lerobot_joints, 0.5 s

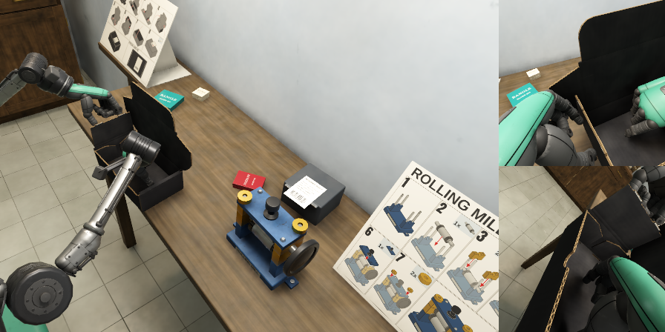R joints 67 16 -38 72 67 -81 -58, 628 -38 836, 20 -1 -98, 5 100 0, 51, tips 12 2 124, 13 93 126, 6 44 73, -10 41 65, -21 39 59. L joints 53 27 -23 105 43 -80 44, 612 103 924, 6 -48 -88, -100 -2 -6, 22, tips 15 -24 124, 14 -79 126, 6 -43 74, -10 -40 66, -21 -39 59. Torso joints 170. Base. Camera 377 -727 1559, 49 53 -69, 78 -62 7
{"right_j1.pos": 67.3, "right_j2.pos": 16.0, "right_j3.pos": -37.5, "right_j4.pos": 72.2, "right_j5.pos": 66.9, "right_j6.pos": -80.8, "right_j7.pos": -58.0, "right_grip.pos": 53, "right_thumb_x.pos": 12.1, "right_thumb_y.pos": 2.3, "right_thumb_z.pos": 124.1, "right_index_x.pos": 13.4, "right_index_y.pos": 92.9, "right_index_z.pos": 125.7, "right_middle_x.pos": 6.4, "right_middle_y.pos": 43.9, "right_middle_z.pos": 73.0, "right_ring_x.pos": -9.9, "right_ring_y.pos": 40.7, "right_ring_z.pos": 64.6, "right_little_x.pos": -21.1, "right_little_y.pos": 38.8, "right_little_z.pos": 58.8, "left_j1.pos": 52.9, "left_j2.pos": 26.9, "left_j3.pos": -22.7, "left_j4.pos": 104.5, "left_j5.pos": 42.7, "left_j6.pos": -80.1, "left_j7.pos": 43.8, "left_grip.pos": 23, "left_thumb_x.pos": 14.7, "left_thumb_y.pos": -23.7, "left_thumb_z.pos": 123.9, "left_index_x.pos": 13.6, "left_index_y.pos": -78.6, "left_index_z.pos": 126.0, "left_middle_x.pos": 6.5, "left_middle_y.pos": -43.3, "left_middle_z.pos": 73.7, "left_ring_x.pos": -9.9, "left_ring_y.pos": -39.8, "left_ring_z.pos": 65.6, "left_little_x.pos": -21.5, "left_little_y.pos": -38.8, "left_little_z.pos": 59.1, "t1.pos": 169.6, "forward.pos": 0.0, "left.pos": 0.0, "turn_left.pos": 0.0}

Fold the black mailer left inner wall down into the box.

{"right_j1.pos": 66.8, "right_j2.pos": 15.7, "right_j3.pos": -37.9, "right_j4.pos": 69.9, "right_j5.pos": 66.8, "right_j6.pos": -80.2, "right_j7.pos": -59.5, "right_grip.pos": 57, "right_thumb_x.pos": 15.0, "right_thumb_y.pos": 0.0, "right_thumb_z.pos": 124.8, "right_index_x.pos": 15.3, "right_index_y.pos": 93.6, "right_index_z.pos": 125.9, "right_middle_x.pos": 6.4, "right_middle_y.pos": 43.9, "right_middle_z.pos": 73.1, "right_ring_x.pos": -10.0, "right_ring_y.pos": 40.7, "right_ring_z.pos": 63.9, "right_little_x.pos": -21.1, "right_little_y.pos": 39.2, "right_little_z.pos": 58.4, "left_j1.pos": 49.1, "left_j2.pos": 29.1, "left_j3.pos": -23.1, "left_j4.pos": 105.3, "left_j5.pos": 47.2, "left_j6.pos": -67.4, "left_j7.pos": 27.5, "left_grip.pos": 20, "left_thumb_x.pos": 14.6, "left_thumb_y.pos": -23.3, "left_thumb_z.pos": 123.9, "left_index_x.pos": 15.4, "left_index_y.pos": -70.8, "left_index_z.pos": 125.1, "left_middle_x.pos": 6.4, "left_middle_y.pos": -43.4, "left_middle_z.pos": 73.9, "left_ring_x.pos": -10.0, "left_ring_y.pos": -39.9, "left_ring_z.pos": 65.8, "left_little_x.pos": -21.2, "left_little_y.pos": -39.0, "left_little_z.pos": 59.4, "t1.pos": 168.6, "forward.pos": 0.1, "left.pos": 0.0, "turn_left.pos": 0.0}
